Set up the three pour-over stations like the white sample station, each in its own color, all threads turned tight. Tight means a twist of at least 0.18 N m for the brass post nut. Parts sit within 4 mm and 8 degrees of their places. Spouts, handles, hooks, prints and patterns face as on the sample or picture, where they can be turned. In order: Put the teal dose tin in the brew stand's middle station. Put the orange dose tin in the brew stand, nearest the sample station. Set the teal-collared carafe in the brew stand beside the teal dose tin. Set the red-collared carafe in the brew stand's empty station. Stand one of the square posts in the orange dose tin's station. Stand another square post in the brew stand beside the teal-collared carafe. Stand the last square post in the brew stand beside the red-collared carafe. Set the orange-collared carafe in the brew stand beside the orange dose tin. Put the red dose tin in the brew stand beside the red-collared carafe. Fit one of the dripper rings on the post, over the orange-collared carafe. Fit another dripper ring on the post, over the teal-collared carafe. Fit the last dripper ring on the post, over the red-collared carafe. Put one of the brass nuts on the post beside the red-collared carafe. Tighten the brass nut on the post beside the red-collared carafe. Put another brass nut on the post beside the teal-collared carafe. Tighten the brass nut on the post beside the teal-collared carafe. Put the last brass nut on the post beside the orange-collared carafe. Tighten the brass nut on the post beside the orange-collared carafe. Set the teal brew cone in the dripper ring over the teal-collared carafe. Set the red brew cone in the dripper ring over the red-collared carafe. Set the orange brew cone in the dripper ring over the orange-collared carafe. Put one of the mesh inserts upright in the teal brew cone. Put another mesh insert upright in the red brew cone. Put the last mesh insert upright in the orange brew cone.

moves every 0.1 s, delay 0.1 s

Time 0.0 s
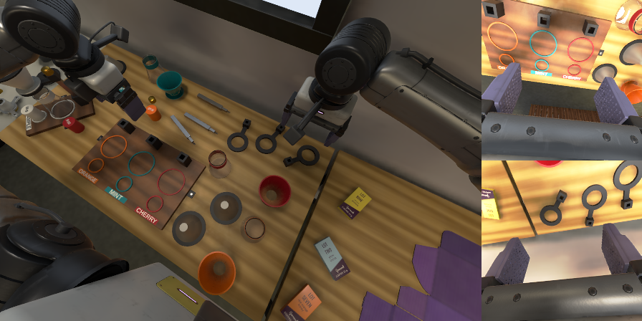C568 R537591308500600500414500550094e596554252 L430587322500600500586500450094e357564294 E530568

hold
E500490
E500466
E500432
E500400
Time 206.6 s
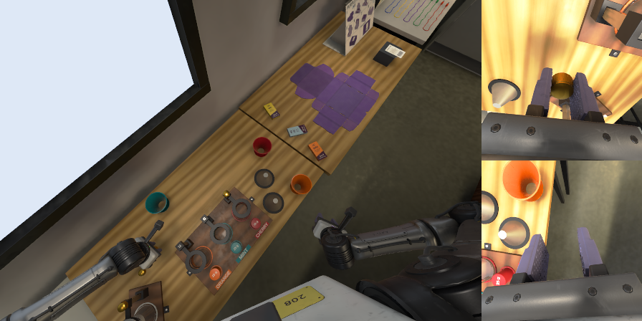C569 R579686261523583550591500458040e641614253 L417698236500600500580500440026e369607185 E480569

L531486520500482500500
L533488520500482500500e511519522
L533488520500481500500e512519524
L533488521500481500500
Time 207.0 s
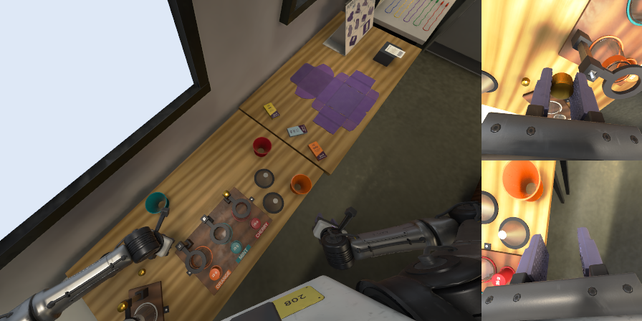C569 R579686261523583550591500458040e641614253 L431691244500600500593500464026e373613193 E480569

L533489521500482500500
L533489520500482499500
L532488520500481500500
L532488521500481500500
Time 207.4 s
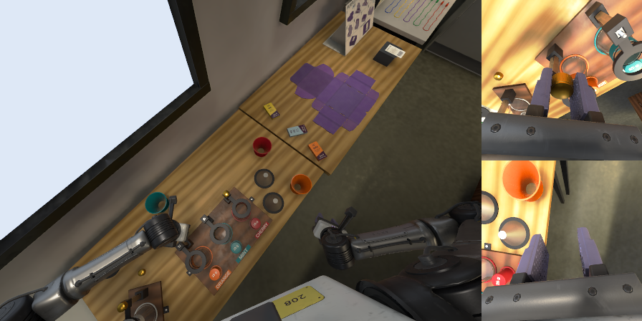C569 R579686261523583550591500458040e641614253 L446685254500600500600500496026e382625205 E480569

L532489521500482500500
L530493519500483500500
L526499516500484500500
L517511510500486500500e518513509
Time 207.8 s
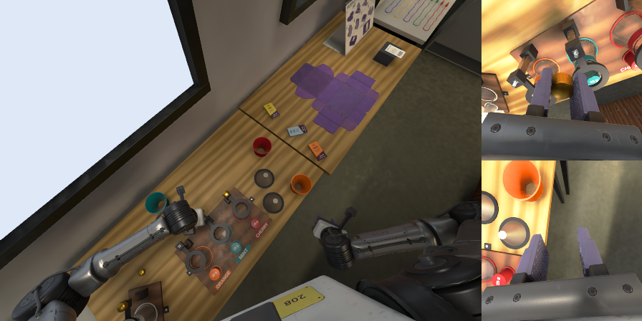C569 R579686261523583550591500458040e641614253 L459683262500600500598500522026e393633214 E480569

L508522505501489500500e512510500
L502522501501493500500e507507496
L500515500500496500500
L500507500
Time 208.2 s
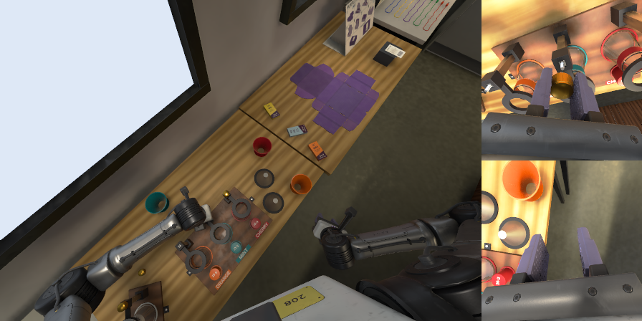C569 R579686261523583550591500458040e641614253 L462690263500600500594500533026e397636214 E480569

L500502500
hold
L500500500
hold
L500502500
L500503501
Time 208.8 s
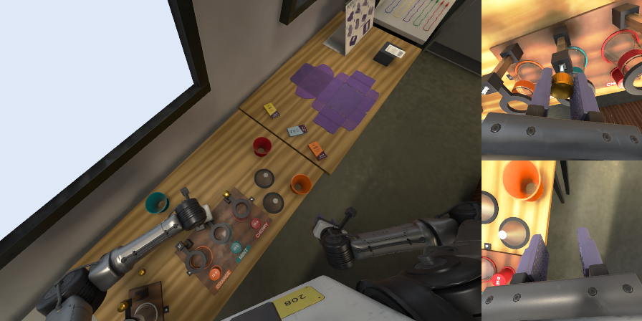C569 R579686261523583550591500458040e641614253 L462692263499600500594500533026e397637213 E480569

L501505501500500499500
L501507500
L500508500
L500508500
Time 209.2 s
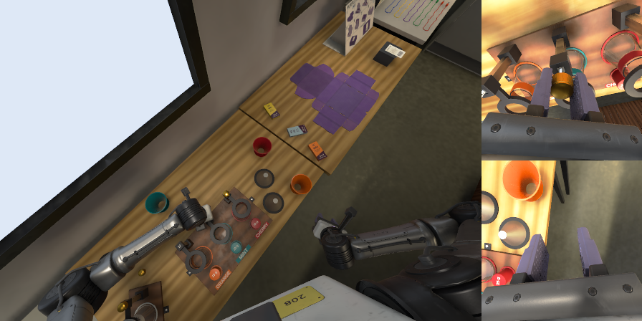C569 R579686261523583550591500458040e641614253 L462694263500600500594500534026e398638213 E480569

L500508500
L500508500
L500506500
L500504500
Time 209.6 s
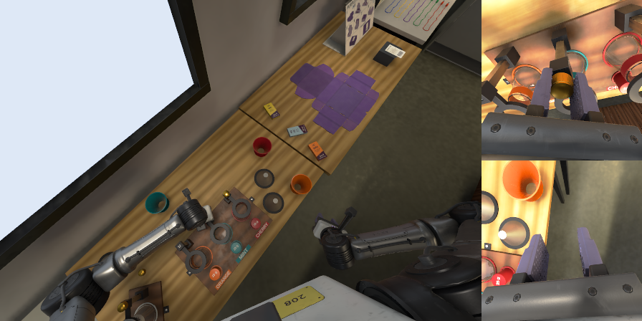C569 R579686261523583550591500458040e641614253 L462698264500600500594500533026e399638213 E480569

L500503500
L500502500
hold
hold
L500502500500521500500
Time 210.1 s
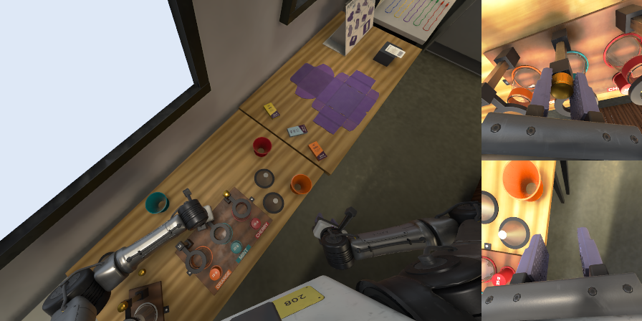C569 R579686261523583550591500458040e641614253 L462698264500600500594500533026e399639213 E480569

L500502500500542500500
L499502500500551500500e489483520
L499502500500552500500
L499502500500552500500
